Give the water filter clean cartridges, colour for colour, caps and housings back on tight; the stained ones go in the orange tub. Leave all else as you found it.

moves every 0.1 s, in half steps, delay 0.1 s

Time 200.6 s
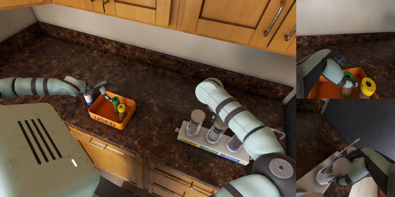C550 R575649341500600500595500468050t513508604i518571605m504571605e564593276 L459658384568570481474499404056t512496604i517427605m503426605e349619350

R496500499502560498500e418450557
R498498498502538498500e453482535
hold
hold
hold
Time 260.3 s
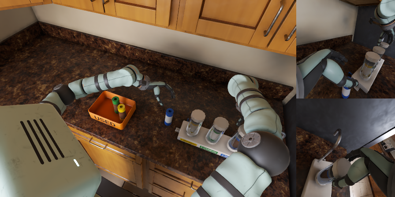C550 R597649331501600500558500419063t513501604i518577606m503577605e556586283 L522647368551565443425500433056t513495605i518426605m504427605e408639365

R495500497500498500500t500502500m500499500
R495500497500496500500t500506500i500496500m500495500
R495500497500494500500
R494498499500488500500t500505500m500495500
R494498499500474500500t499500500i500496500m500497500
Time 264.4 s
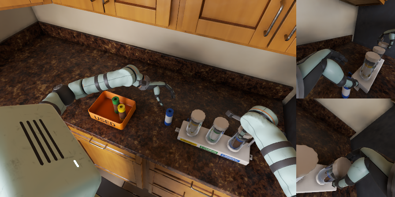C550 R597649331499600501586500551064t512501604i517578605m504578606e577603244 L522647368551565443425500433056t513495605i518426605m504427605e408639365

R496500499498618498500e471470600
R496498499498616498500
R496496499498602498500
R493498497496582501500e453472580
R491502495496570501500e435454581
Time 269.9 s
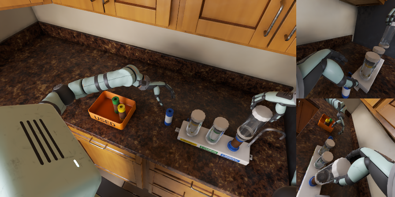C550 R596616331500600499441500580050t513507604i517570605m504570605e575604259 L522647368551565443425500433056t513495605i518426605m504427605e408639365

R489486439502526500500
R488510431500532502500
R488540431500542502500
R488570437500550500500
R488594447498558500500
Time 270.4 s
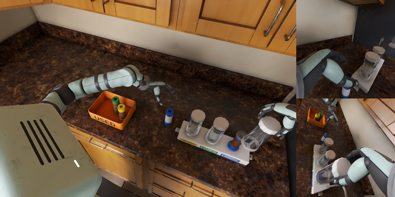C550 R594616315499600500467499594050t513507604i517570605m504570605e577603234 L522647368551565443425500434056t513495605i518426605m504427605e408639365

R490612459498564502500
R492616473500560502500
R493612483500554500500t501528495i500483498
R495598491500542500500
R495580495500530500500
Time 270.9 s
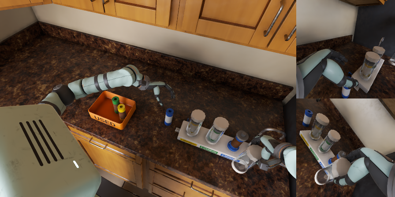C550 R593645306499600501521500598050t513507604i517570605m504570605e570598212 L521647368551565443425500433056t513495605i518426605m504427605e407639365

R496558499500516500500
R494538499500506500500
R494520499
hold
hold
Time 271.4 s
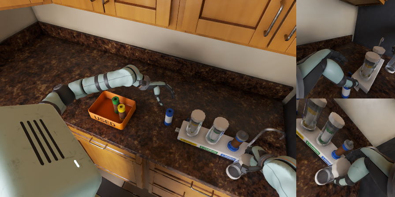C550 R593659305499600501535499593050t512507604i518570605m504570605e571600212 L522647368551565443425500434056t513495605i518426605m504427605e408639365

hold
hold
hold
R494502499
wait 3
R496502501t500514499i500491500m500495500
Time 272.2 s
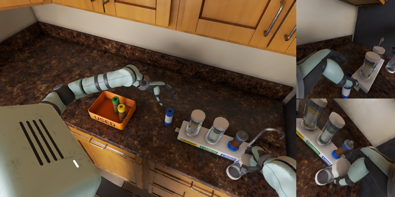C550 R593659305499600501535499594050t512507604i518570605m504570605e571600212 L522647368551565443425500433056t513495605i518426605m504427605e408639365

Rt499500500i500499500m500499500
Rt500499500i500501500m500501500
Rt500499500i500502500m500502500
Rt500499500i500502500m500502500
Rt500498500i500503500m500503500
Rt500493500i500507500m500507500
Rt501495500i500505500m500506500
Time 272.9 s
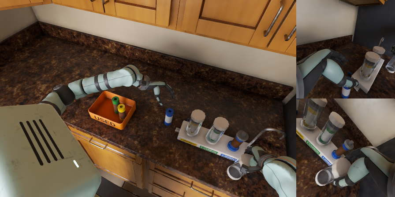C550 R593659305499600501535499594056t512504604i518573605m504573606e571600212 L522647368551565443425500433056t513495605i518426605m504427605e408639365

Rt501497500
hold
R494492499t500501500
R494474499
R497460505500504500500
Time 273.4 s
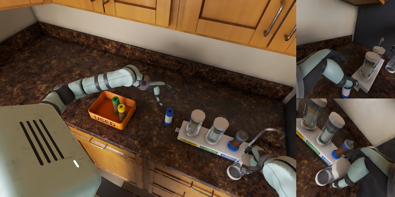C550 R593659305499600501535499594066t513500604i518578605m504578606e571600212 L522647368551565443425500433056t513495605i518426605m504427605e408639365

R496454513500506500500
R499458531498508500500
R505462558498512498500
R506474578500514498500e536550579
R507488588500516498500e530548593
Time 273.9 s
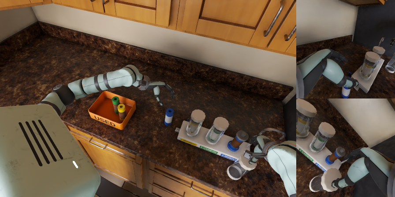C550 R594647312499600500542500591065t513500604i518578605m504578606e574604218 L521647368551565443425500433056t513495605i518426605m504427605e408639365

R506502582500516498500e521542588
R504518564500512498500e515536571
R502530538500508498500e506524542
R498544516500508498500e503526518
R497542505
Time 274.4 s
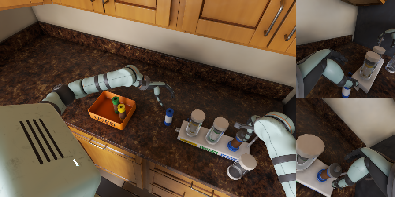C550 R597649331499600499552501585065t513500604i518578605m504578606e579613237 L522648368551565443425500434056t513495605i518426605m504427605e408639365

R496542499
R496534499
hold
hold
R494500499
